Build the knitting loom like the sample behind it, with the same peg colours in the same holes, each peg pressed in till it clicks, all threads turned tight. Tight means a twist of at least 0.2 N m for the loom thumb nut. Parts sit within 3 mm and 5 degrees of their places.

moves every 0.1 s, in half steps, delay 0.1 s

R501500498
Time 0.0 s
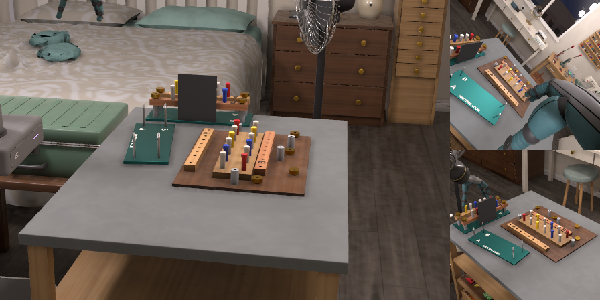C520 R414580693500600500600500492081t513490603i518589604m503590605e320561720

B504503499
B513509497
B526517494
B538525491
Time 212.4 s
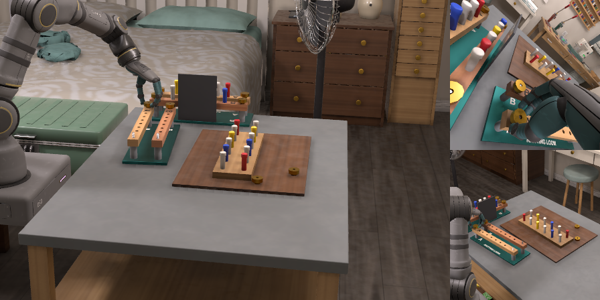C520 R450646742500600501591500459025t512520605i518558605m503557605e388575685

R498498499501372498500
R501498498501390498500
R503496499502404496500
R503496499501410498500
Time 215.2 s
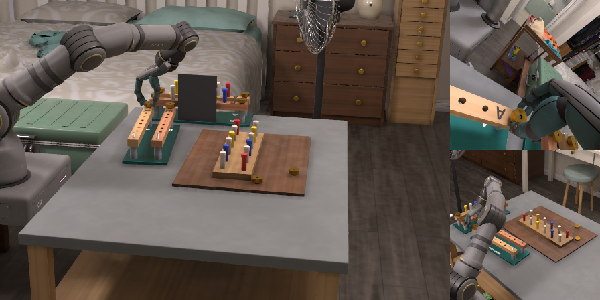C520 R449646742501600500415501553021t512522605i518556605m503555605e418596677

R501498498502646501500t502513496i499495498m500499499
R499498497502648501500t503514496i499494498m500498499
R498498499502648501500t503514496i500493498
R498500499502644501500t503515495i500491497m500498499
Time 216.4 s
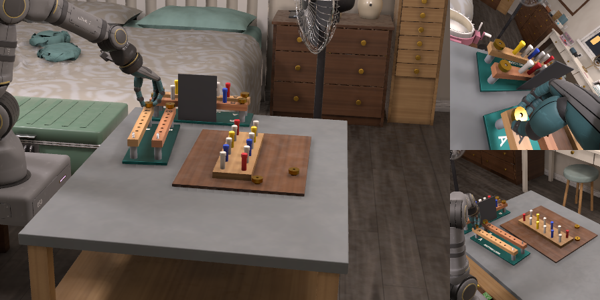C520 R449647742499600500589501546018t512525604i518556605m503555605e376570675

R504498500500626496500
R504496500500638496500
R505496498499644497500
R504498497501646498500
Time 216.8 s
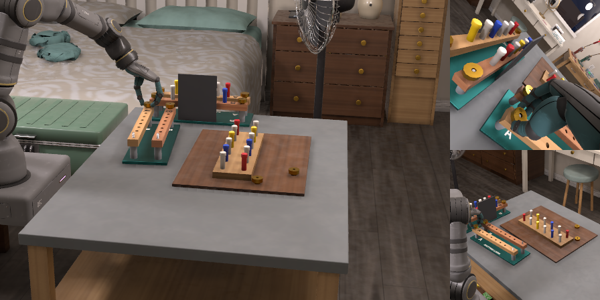C520 R449646742500600501598500478018t512524604i518555605m503554604e383572680

R502498496500646500500
R502498496500648500500
R502498496499640502500
R500498496499626502500
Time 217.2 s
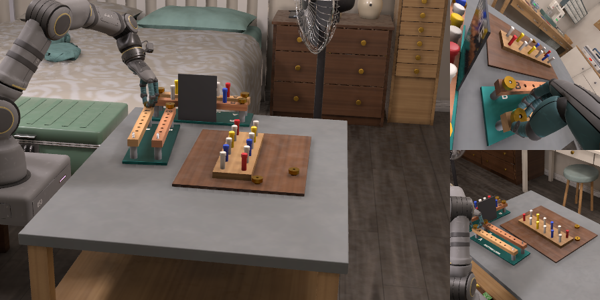C520 R449646743501600502550501413018t511524604i518554605m503554604e396582693

R500498496499592502500
R500498496499554502500
Rt505516495
hold
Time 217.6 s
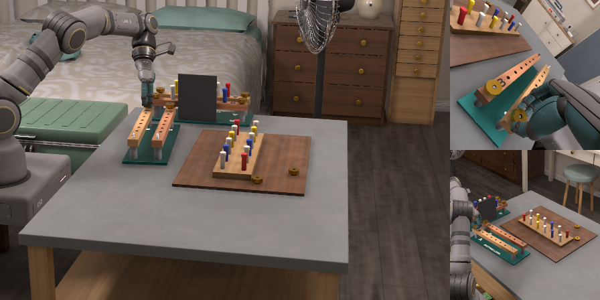C520 R449646742502600501503501400018t511524604i518554605m503554604e403591702

R499498497499502502500
hold
hold
R502498496499486502500t503512497i500493498m500498499
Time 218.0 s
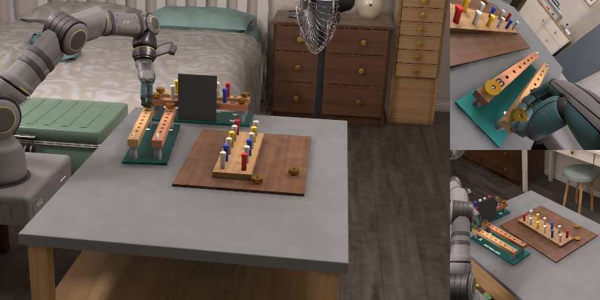C520 R449647742502600501501501400018t512524604i518555605m503554604e403592702

R502498496499466502500t501503500i500498500m500499500
R502498496500428500500t500499500i500501500m500501500
R501500498500392500500t499499500i500501500m500502500
R499500497500368500500t499499500i500502500m500503500
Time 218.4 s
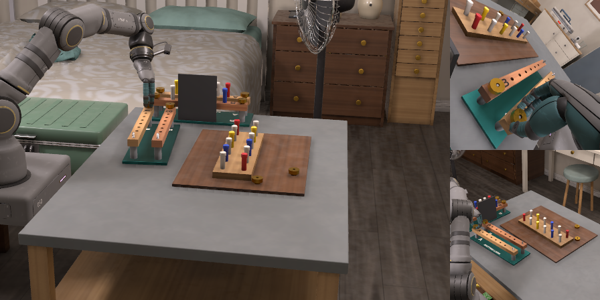C520 R450646742501600501524500403021t513522605i518556605m503554605e402589701

R498498499498358499500t499498500i500503500m500503500
R498498499498354499500t499498499
R498498499498354499500t499498499
R497500496498354499500t500499499m500501500
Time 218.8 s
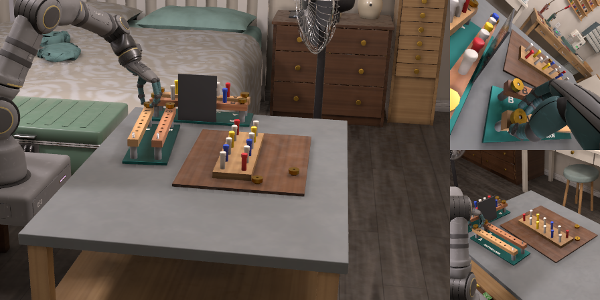C520 R450646742501600501587500450026t512519605i518558605m503557605e391577689

R496500498500358500500m500501500
R496500498500372500500t501500500i500501500m500502500
R501498498501390498500
R503496499501404498500
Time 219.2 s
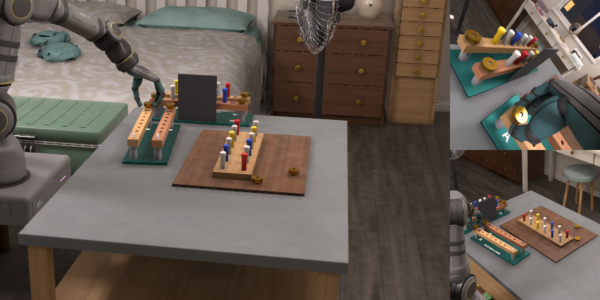C520 R449647742500600500597501525028t512519604i518560605m503559605e378571678

R503496499501410498500
R503496499501412498500
R504496500501414498500
R503498499503406499500e552508476
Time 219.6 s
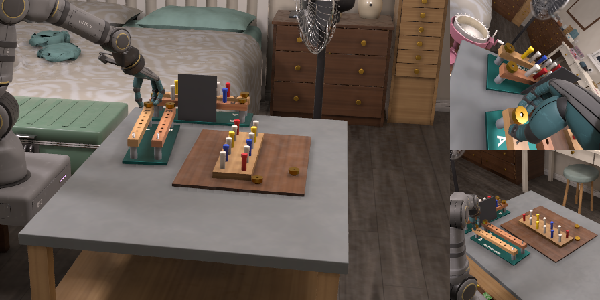C520 R449647742500600499572500569029t512519604i518560605m503560605e376570675

R502498501503388499500m500500501
R502496501503370499500
R502494501503358499500
R501496498502354501500
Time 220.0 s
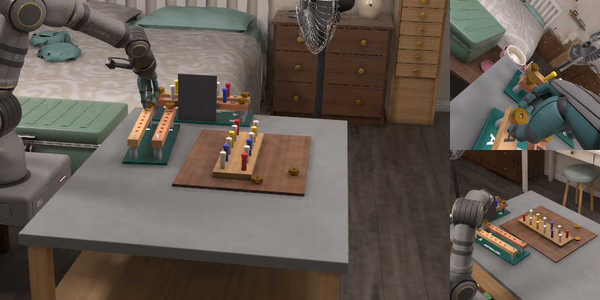C520 R449647742501600500517500598029t512519604i518560605m503560605e387572670

R502498496500354500500
R503500495500354500500
R502502496498354499500
R502502496498360499500
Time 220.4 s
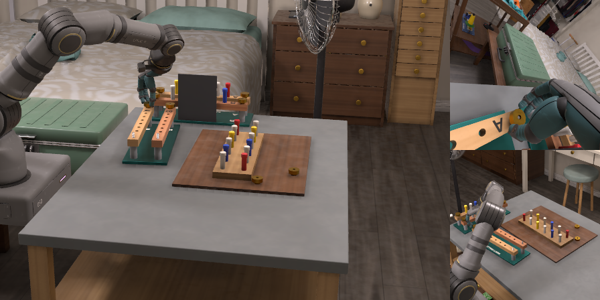C520 R449646742501600501439500579029t512519604i518560605m503560606e409585669

R502502496498374499500
R500500496497398501500
R499500497497436501500
hold
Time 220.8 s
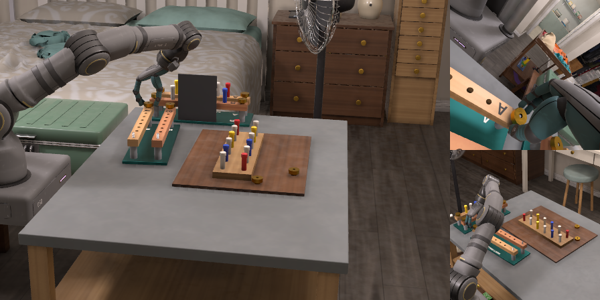C520 R449647742501600501402501522029t512519604i518560605m503560606e420599682

hold
hold
hold
R499498497500516500500t500501501i500498500m501498500
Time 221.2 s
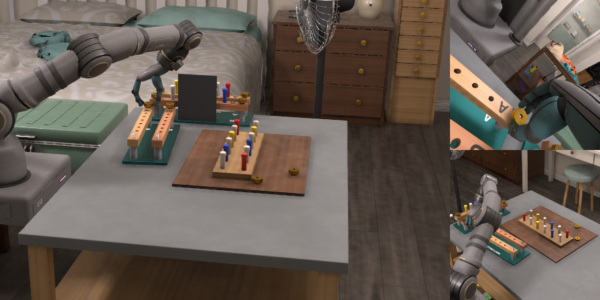C520 R449647742501600500401500514029t512519604i518560605m503560606e420602686

R499498497500536500500t500504500i500494500m501494500
R499498497503572499500t500505500
R499498497503606499500t500506500i500495500m500495500
R499498497502632501500t500503499i500498499m500499499
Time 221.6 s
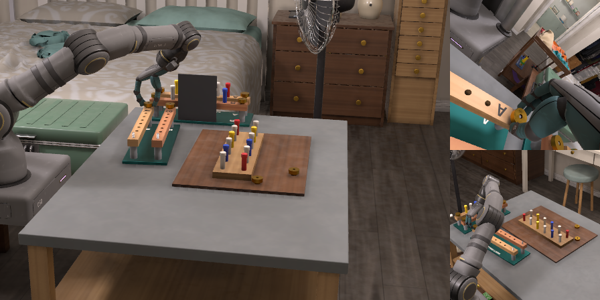C520 R449647742501600500407501537021t512522605i518556606m504555606e420599681

R501498498502644501500t501508498i499494498m500497498
R501498498501646503500t502514496i499491497m500495498
R501498498502646501500t502516495i499490497m500495498
R501498498502646501500t502516495i499490497m500494498
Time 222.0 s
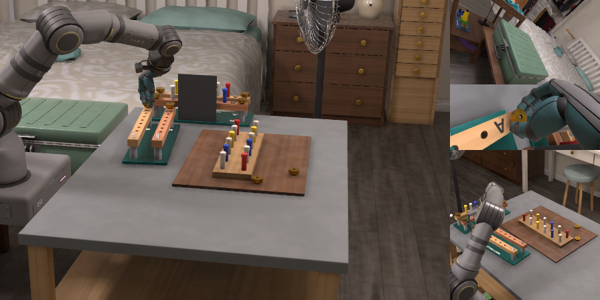C520 R449647742501600500461500592019t512523604i518554605m504555605e408584668

R502500496503644499500m500494498
R502500496503632499500
R502500496503618499500i500490497
R502498496502606501500
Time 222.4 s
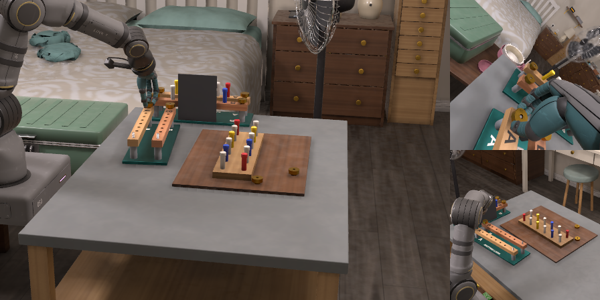C520 R449647742501600500539500592018t512524604i517554605m503555605e386572670

R502498496502596501500
R502498496500590500500
R501498498500588500500
R501498498500596500500
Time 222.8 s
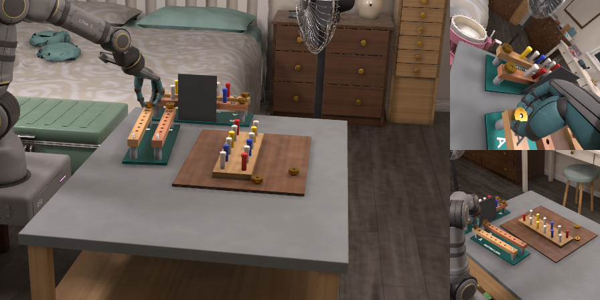C520 R449647742500600501581500558018t513525604i519555605m503555605e376570675

R504498497499608497500t501513496i498488496m501492497
R504498497499622497500
R504498497499634497500
R504496497499642497500
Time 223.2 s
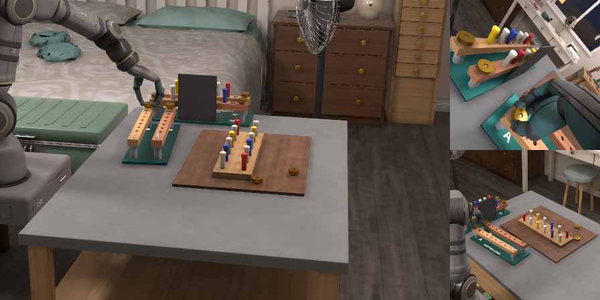C520 R449647743499600502600501501018t513525604i518555605m504555605e379571678

R504496497498646499500
R502498496497646501500
R500498496497646501500
R500498496497640501500
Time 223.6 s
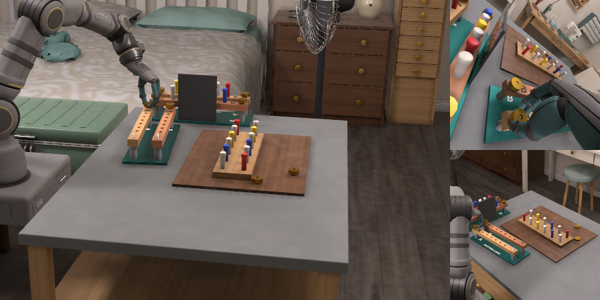C520 R450647742500600502569502428018t513523604i517554605m504554605e393578689

R499498497498626499500
R497498496498598499500
R497496496498560499500
Rt500516495i500490497m500495498
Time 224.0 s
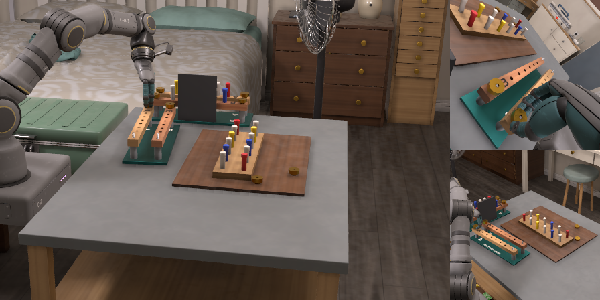C520 R450647742501600501508501400018t513523604i517554605m504554605e402590701

R499496497
hold
hold
R499498497500484500500t500513497i499492498
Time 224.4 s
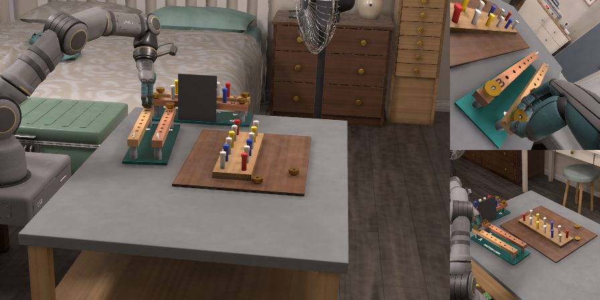C520 R449647742501600500500500400018t513523604i518553605m504554605e403592703

R499498497500464500500t500505499i500497499m500498499
R499496497500428500500t500499500i500501500m500501500
R501498498500396500500i500501500
R501498498500374500500t499498500i500502500m500502500
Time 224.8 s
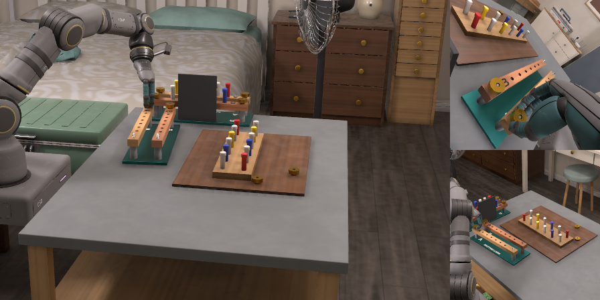C520 R450647742501600501524500403021t514522604i518555605m504555605e402589701

R498498499498364499500t499498500i500503500m500503500
R499498497498360499500t499498500i500503500m500503500
R498498499498360499500
R496500498498360499500i500502500m500502500
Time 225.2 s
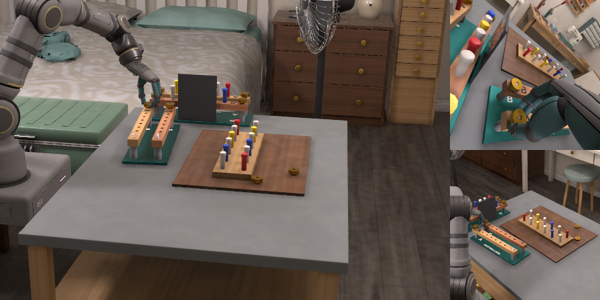C520 R450647742500600501584500446026t513519604i518558605m504557605e392578689

R497500496500362500500m500502500
R497500496500374500500
R499498497501386498500
R500496500501396498500
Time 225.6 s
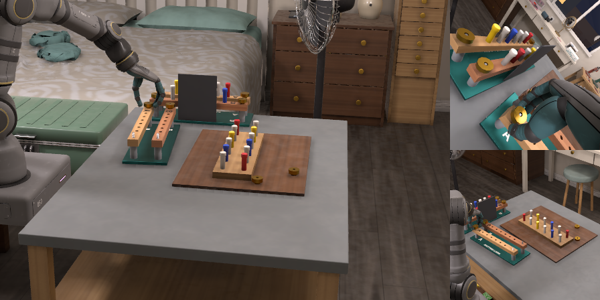C520 R449647742499600500598501518028t513519604i518559605m504559605e379571678

R503496499501404498500
R505496498501410498500
R505496498501410498500i499500500
R503498499503400499500e549510477
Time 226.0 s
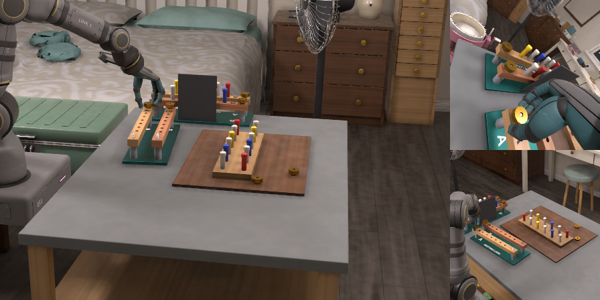C520 R449647742500600499575500566028t513519604i518560605m504560605e376570675

R502498501503388499500
R502496501503374499500
R502494501503366499500
R500496500503362499500
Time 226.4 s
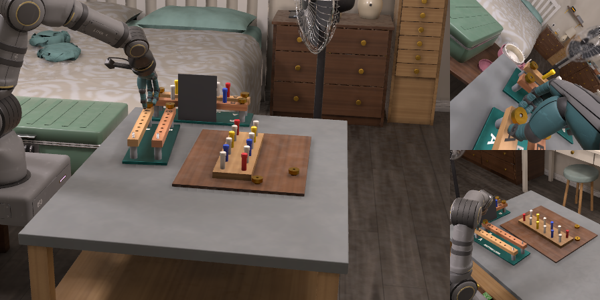C520 R449647742501600499521501598029t513519604i517560605m504560605e386572671

R501498498502362501500
R502500496500372500500
R503502495500388500500
R501502494500422500500
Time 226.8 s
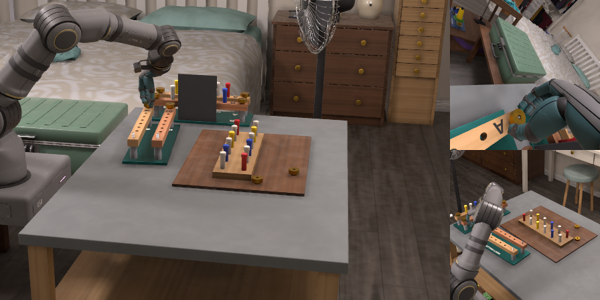C520 R449646742501600501448500585029t513519604i517560605m504560605e406583668

R500502496500456500500
hold
hold
hold
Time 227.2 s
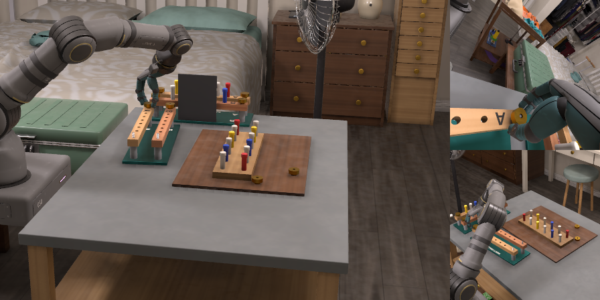C520 R449647742501600501427500569029t513519604i517560605m504560605e414590672

R500498500497516501500t500502500i500498500m500498500
R500498500497536501500t500505500i500495500m500495500
R498498499497570501500
R498496499500602500500t500505500i501495500m500495500
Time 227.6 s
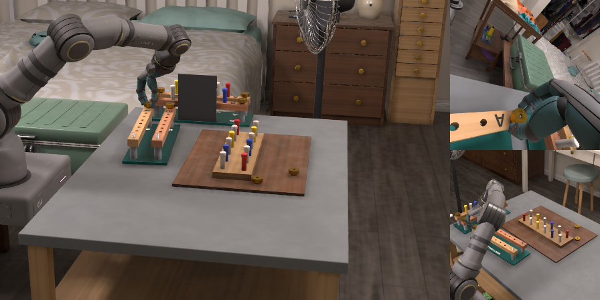C520 R449647742501600500435501576023t513521604i517557605m504557605e413589672

R498498499500626500500t500502499i500498499m500500499
R498498499501636498500t501509498i500495498m500499499
R501500498501638498500t503515495i499492497m500497498
R501500498501636498500t504517495i500492498
